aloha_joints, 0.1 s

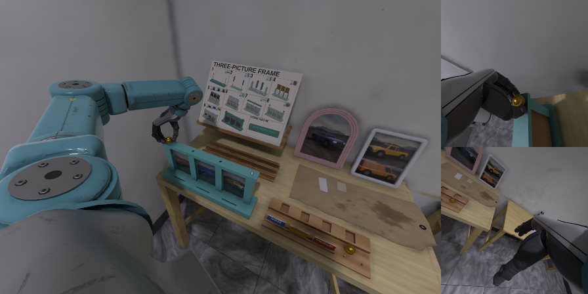R joints 65 90 -49 139 68 -73 53, 396 -334 283, 0 0 -100, 100 0 0, 96, tips 15 -12 123, 21 106 124, 4 106 125. L joints 85 86 -88 89 68 -112 144, 315 624 193, 0 0 -100, 79 -61 0, 24, tips 15 -27 124, 21 -67 126, 4 -65 125. Torso joints 321. Base. Head 51 39. Camera 118 66 608, 49 60 -63, 77 -64 0
[1.491, 1.494, -1.532, 1.561, 1.192, -1.953, 2.511, 0.25, 0.015, -0.027, 0.124, 0.021, -0.067, 0.126, 0.004, -0.065, 0.125, 1.127, 1.565, -0.849, 2.429, 1.190, -1.267, 0.921, 1.00, 0.015, -0.012, 0.123, 0.021, 0.106, 0.124, 0.004, 0.106, 0.125, 0.321, 0.000, 0.000, 0.000, 0.883, 0.688]

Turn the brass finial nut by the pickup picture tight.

[1.483, 1.532, -1.530, 1.640, 1.137, -1.910, 2.417, 0.22, 0.015, -0.029, 0.123, 0.021, -0.064, 0.125, 0.004, -0.065, 0.124, 1.127, 1.566, -0.849, 2.430, 1.190, -1.266, 0.921, 1.00, 0.015, -0.012, 0.123, 0.021, 0.106, 0.124, 0.004, 0.106, 0.125, 0.321, 0.000, 0.000, 0.000, 0.882, 0.688]
